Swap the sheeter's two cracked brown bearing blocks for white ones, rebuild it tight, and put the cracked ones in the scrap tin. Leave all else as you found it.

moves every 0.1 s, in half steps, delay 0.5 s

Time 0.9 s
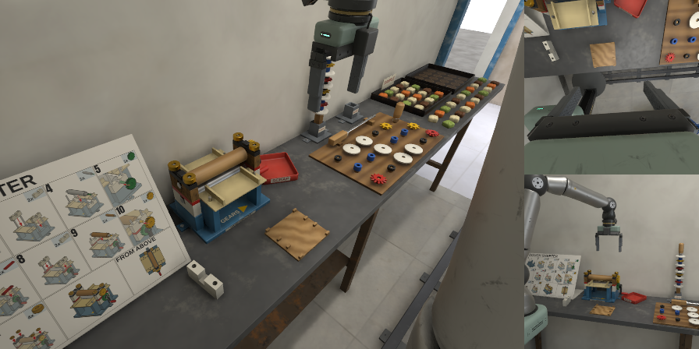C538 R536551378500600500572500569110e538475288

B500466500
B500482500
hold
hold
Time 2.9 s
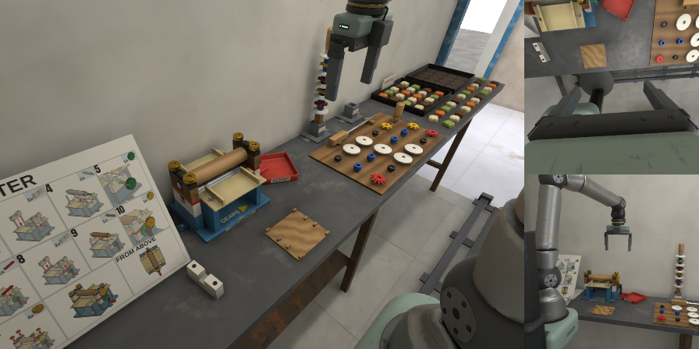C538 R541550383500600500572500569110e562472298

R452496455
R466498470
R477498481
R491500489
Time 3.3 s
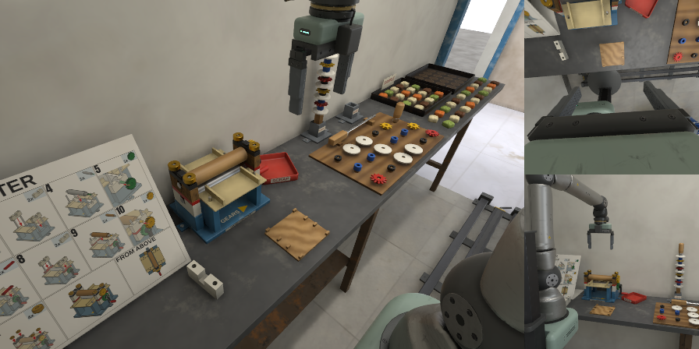C538 R522548365500600500572500569110e561472286

R498500498
hold
hold
R498506508500518500460
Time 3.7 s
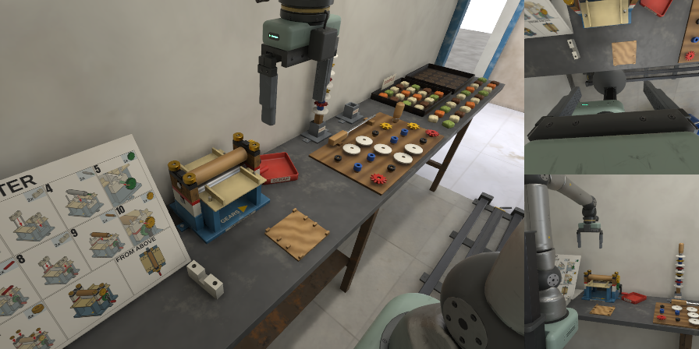C538 R514548358500600500572500569110e562472283

R495514520500540500460
R490526534500554500460
R485536545500564500472
R481548561500570500500
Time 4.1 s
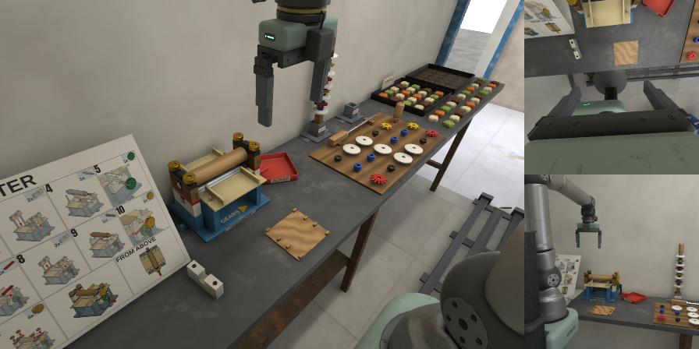C538 R514548357500600500572500569110e562472283

R480556571500572500500
R478560577500572500500
R476562581502570500500
R475566583502570500500e479530597
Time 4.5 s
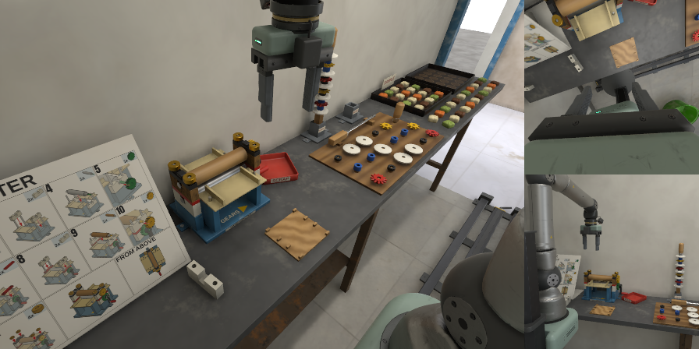C538 R512552363500600500590500543055e560472288

R476564581502570500500
R476562581502572500500
R476558575502572500500
R480550565502570502500
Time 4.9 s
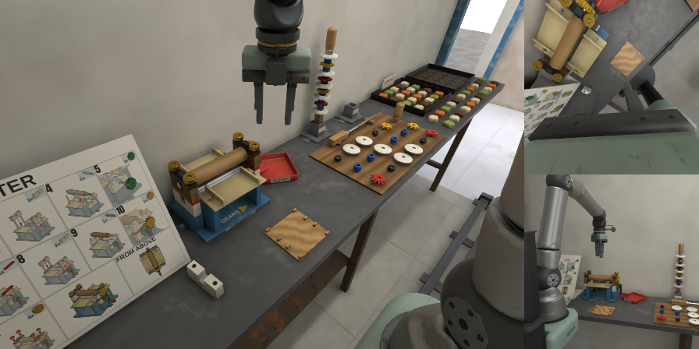C538 R506567381500600499598499482042e554475312

R485540551502568502500
R488526535502558500500
R493516524502544500500
R497508512500524500500
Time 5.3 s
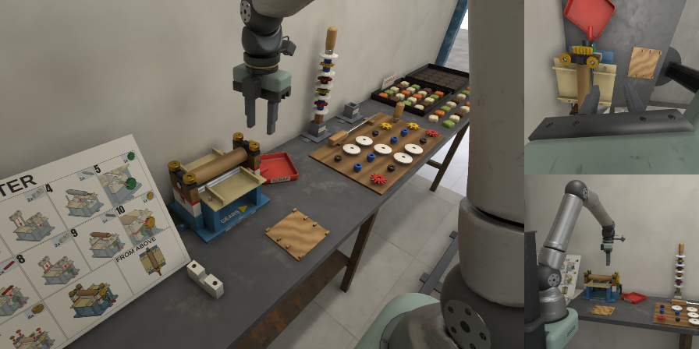C538 R501579397501600499579499438042e549482328

R498502502500508500500
hold
R500498500
R502502502
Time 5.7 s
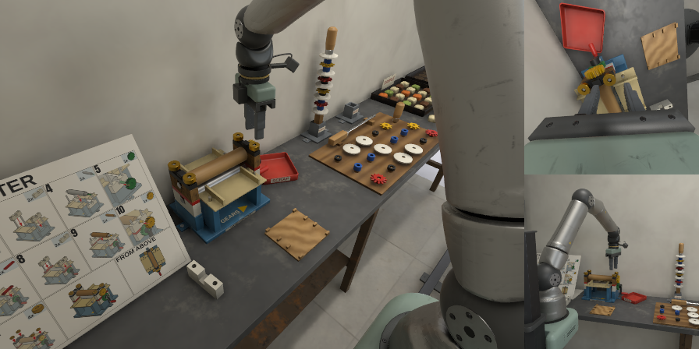C538 R498587407500600500541500409042e542489338

R502514500
R502526498
R502534498
R502534498
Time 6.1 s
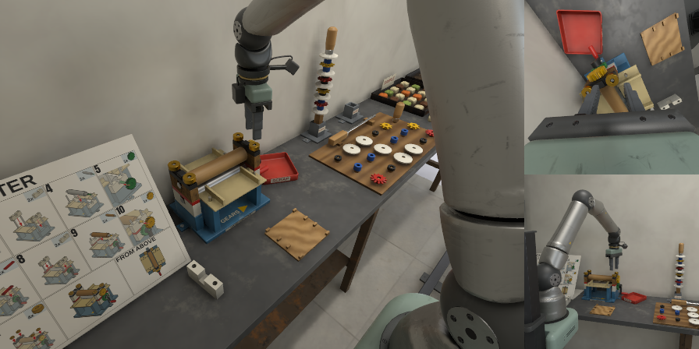C538 R498588408500600500535500406042e541490338

R500524498
R500514500
R500506500
hold
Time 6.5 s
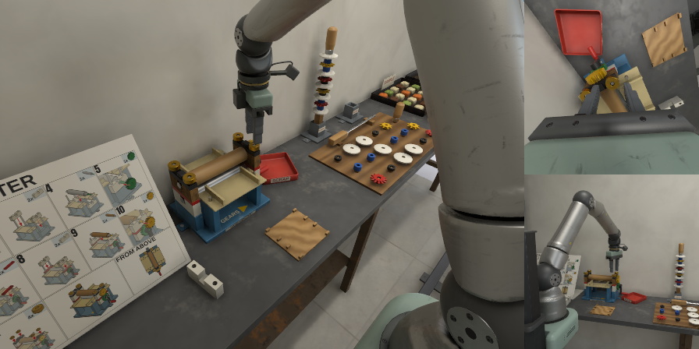C538 R498591408500600500535500406042e541490339

hold
hold
hold
R500500500500500500460
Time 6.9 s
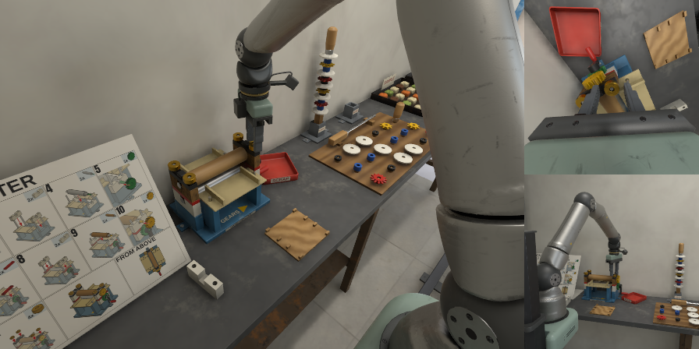C538 R498596407500600500535500406042e540492341

R500500500500500500460
R500500500500500500460
hold
R500500500500478500500
R500500500500442500500e521502511
R500500500500412500500
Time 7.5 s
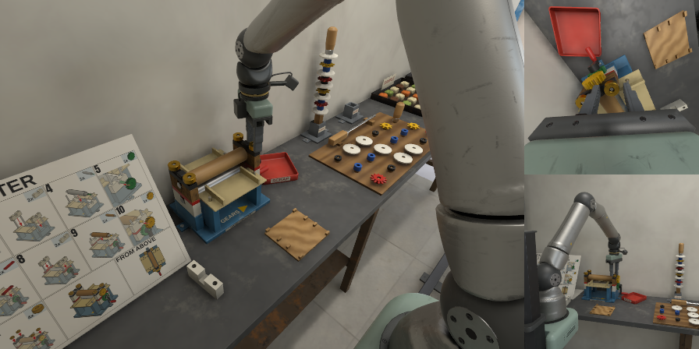C538 R498596407500600500535500406026e540492341

R500500500500398500500
R500500500498394500500
R500500500498392500500
R500500500500392500500
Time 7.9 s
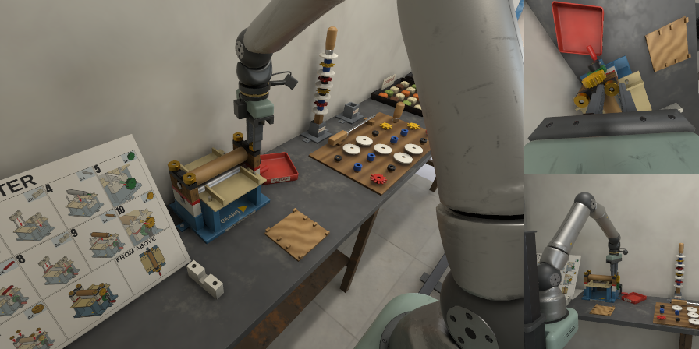C538 R498596407500600500547500412025e540492341

R500500500500394500500e531510520
R500500500500392500500
R500500500498392500500
R500500500498392500500
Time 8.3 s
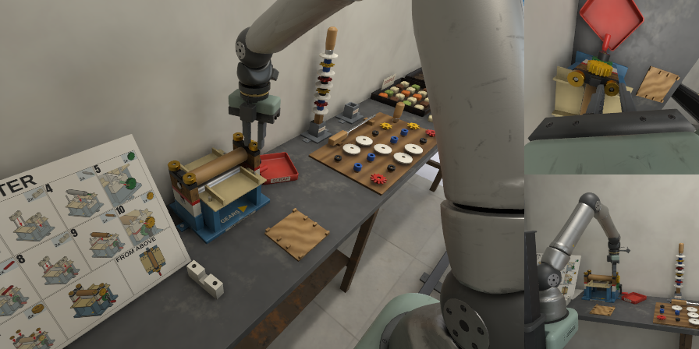C538 R498596407500600500598500481025e547493345

R500500500500392500500
R500500500500392500500e531516520
R500500500500394500500
R500500500500394500500
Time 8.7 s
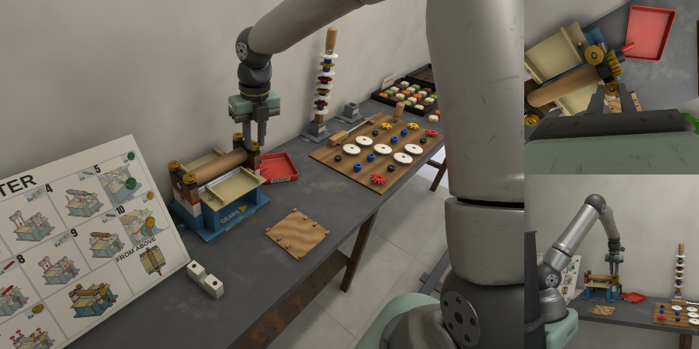C538 R498596407500600500586500551025e552495348

R500500500500392500500
R500500500500392500500e531522524
R500500500498392500500
R500500500498402500500
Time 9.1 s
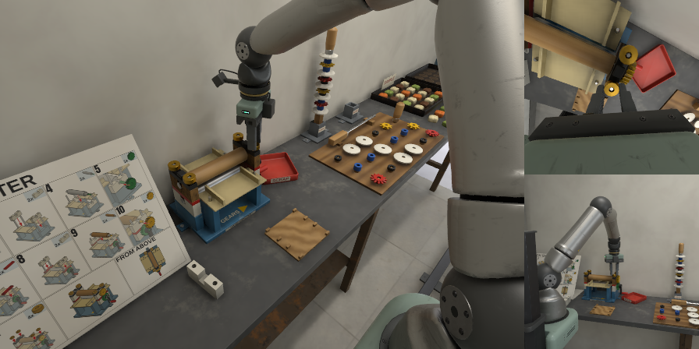C538 R498596407500600500520500598025e558498352

R500500500500420500500
R500500500500440500500
R500500500500462500500
R500500500500480500511
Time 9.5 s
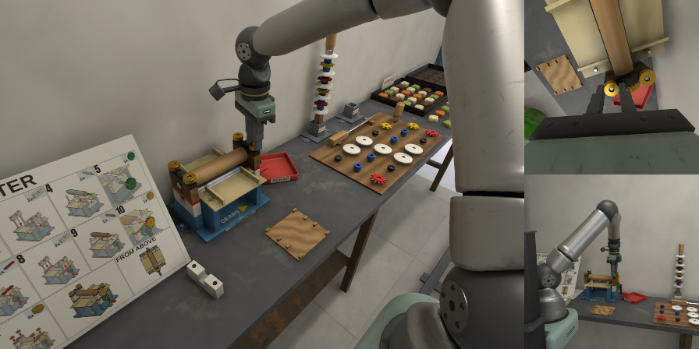C538 R498596407500600500441500581025e564502357

hold
hold
hold
hold
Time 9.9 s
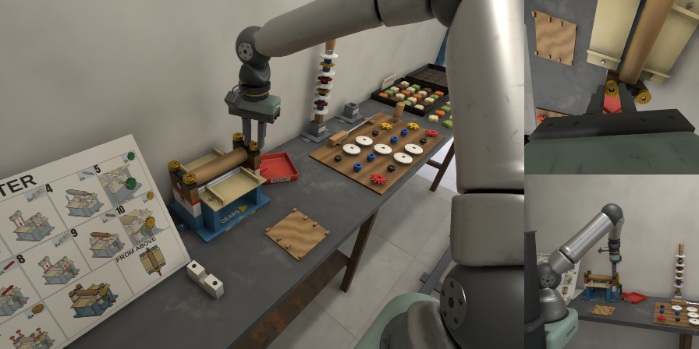C538 R498596407500600500406500535025e569506360

hold
R500500500500544500500e494494496
R500500500500588500500
R500500500500602500500
R500500500500606500500
R500500500500608500500
R500500500500606500500e475484483
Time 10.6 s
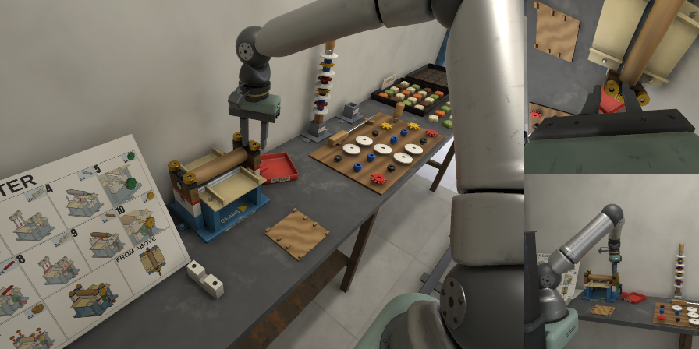C538 R498596407500600500405500532036e569506360

R500500500500606500500
R500500500500608500500
R500500500500608500500
R500500500500606500500
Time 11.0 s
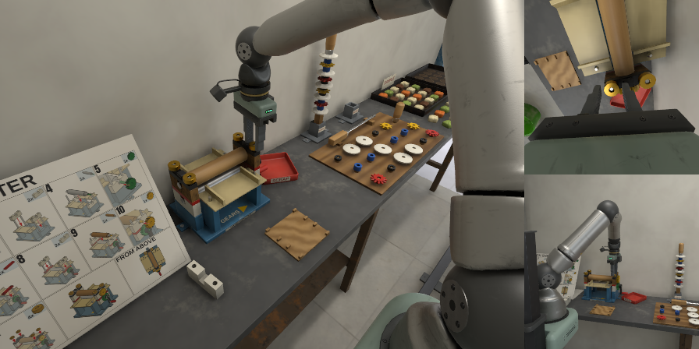C538 R498596407500600500452500588036e564501357

R500500500500606500500e477490485
R500500500500608500500
R502502500500608500500
R500500500500606500500
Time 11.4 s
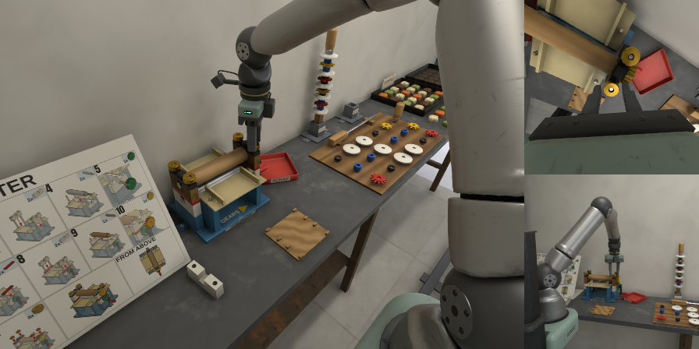C538 R498596407500600500533500595036e557497352

R500500500500606500500
R500500500500608500500e479494487
R500500498500608500500
R502502500500604500500
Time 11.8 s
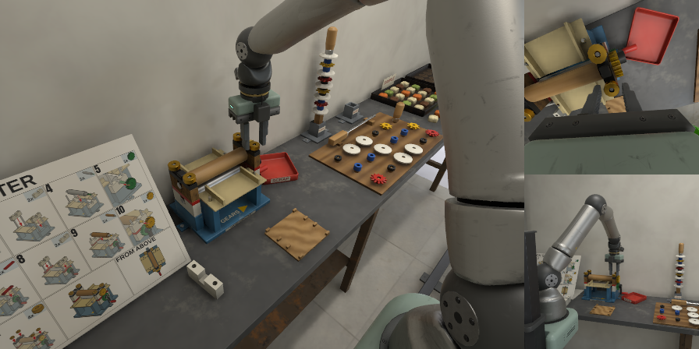C538 R498596408500600500595500530036e550494347

R498502500500594500500
R500500500500580500500
R500498500500546500500
R500500500500514500500
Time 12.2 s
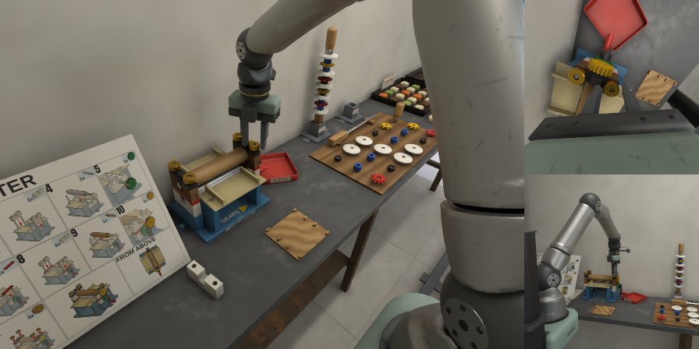C538 R498596407500600500586500449036e544493344

hold
R500500500500500500464
hold
hold
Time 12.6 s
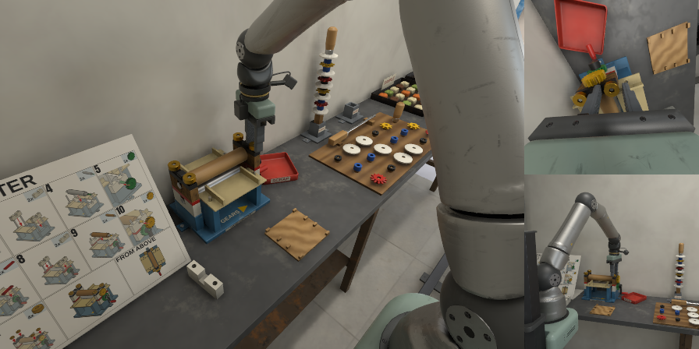C538 R498597407500600500541500409036e540492342

hold
R500500500500492500500
R500500500500460500500
R500500500500424500500e521502513
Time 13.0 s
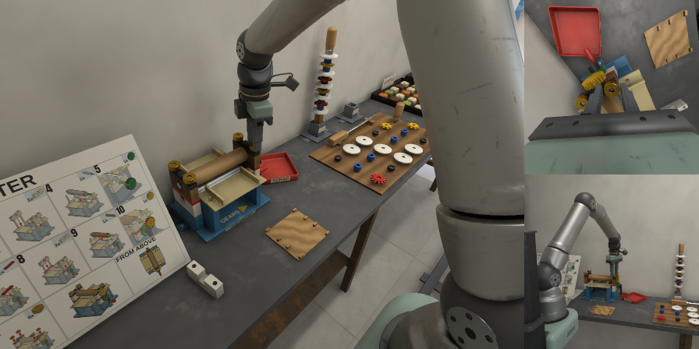C538 R498597407500600500534500406025e540492341

R500500500500404500500
R500500500500396500500
R500500500500394500500
R500500500500392500500e529508518
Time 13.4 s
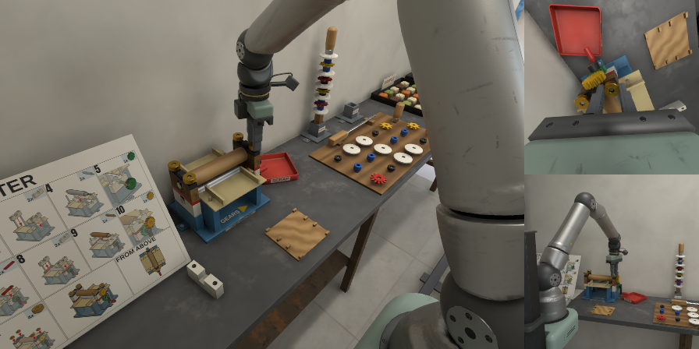C538 R498597407500600500541500409025e540492341

R500500500500392500500
R500500500500392500500
R500500500500392500500
R500500500500394500500e531512520
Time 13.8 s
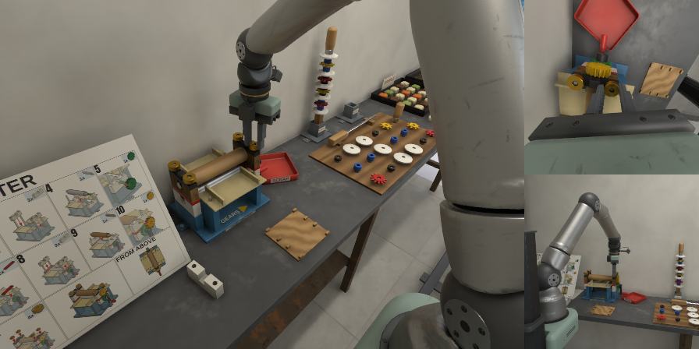C538 R498597407500600500592500461025e545493344

R500500500500394500500
R500500500500392500500
R500500500500392500500
R500500500500392500500
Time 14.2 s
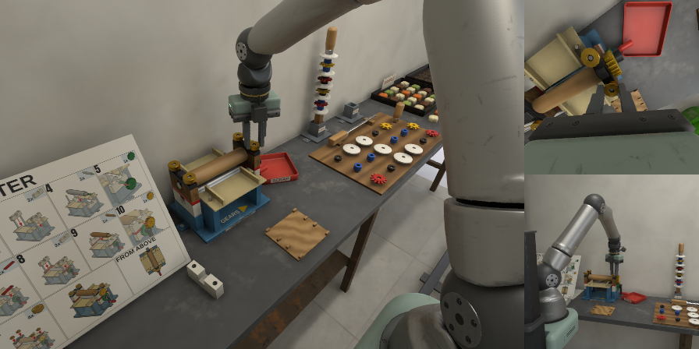C538 R498597407500600500591500542025e551494348

R500500500500392500500e533520522
R500500500500392500500
R500500500498394500500
R500500500500396500500
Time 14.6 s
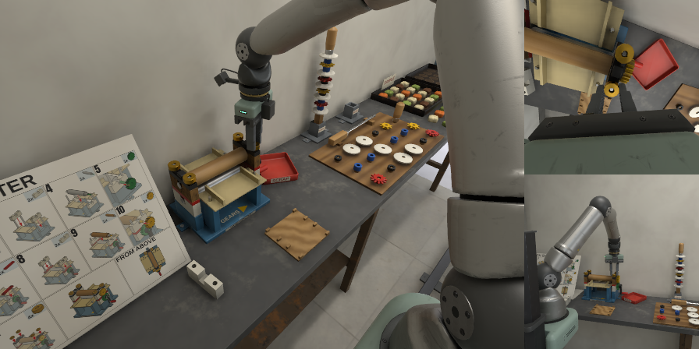C538 R498596407500600500530500595025e557497352

R500500500500410500500
R500500500500428500500e521522517
R500500500500452500500
R500500500500472500511
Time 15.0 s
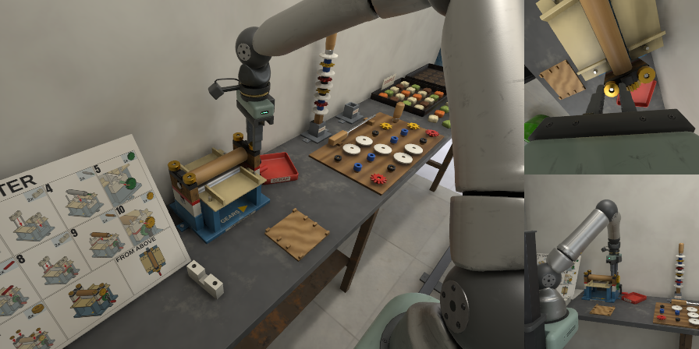C538 R498596407500600500450500586025e563501356

R500500500500486500500
hold
hold
hold
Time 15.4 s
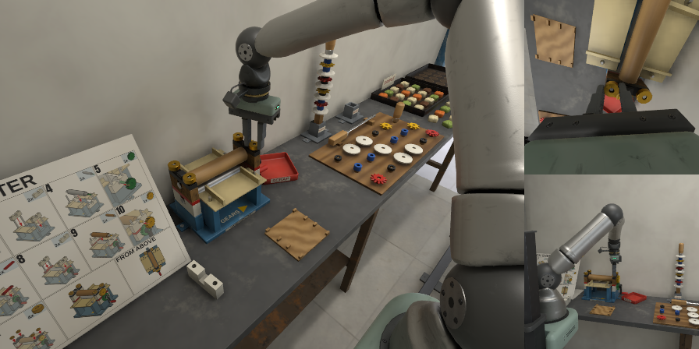C538 R498596407500600500407500538025e569506361

hold
R500500500500544500500
R500500500500588500500
R500498500500604500500
R500500500500606500500e475480483
R500500500500606500500
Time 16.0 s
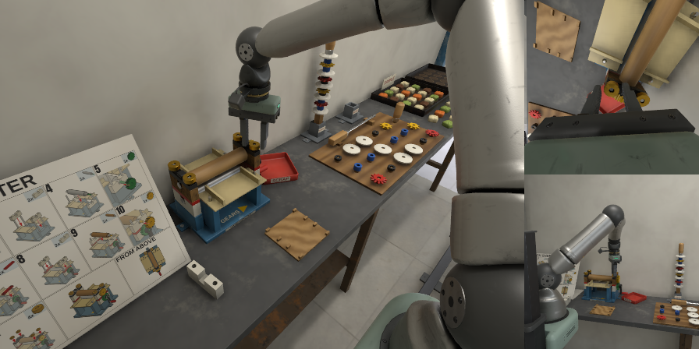C538 R498596407500600500405500532036e570507361

R500500500500608500500
R500500500500608500500
R500500500500608500500
R500500500500608500500e477488485
